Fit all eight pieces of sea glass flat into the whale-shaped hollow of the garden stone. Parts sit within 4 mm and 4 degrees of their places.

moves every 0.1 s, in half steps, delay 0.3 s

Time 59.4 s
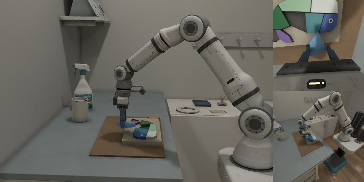C513 R490614571500600497514497401057e557503531

R559512530499426497500
R539510520499450497500
R521504511501474498500
R508502503500490500500
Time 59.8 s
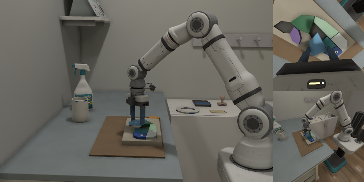C513 R506615579504600496573494432057e563501534

hold
hold
hold
R500500500
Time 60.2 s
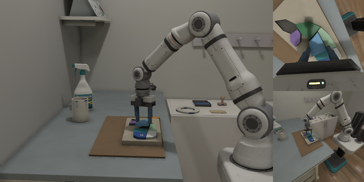C513 R510616581505600496584493446057e564501535

R500504500
R500508500
R498510499
R498510499
R500510500
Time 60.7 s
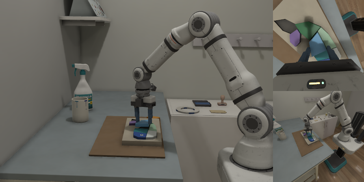C513 R510617581505600496584493446057e563501535

R502510501
R502510501
R500510500
R500510500
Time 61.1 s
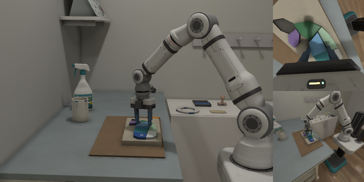C513 R510620581505600496584493446057e562502536

R500508500
hold
hold
hold
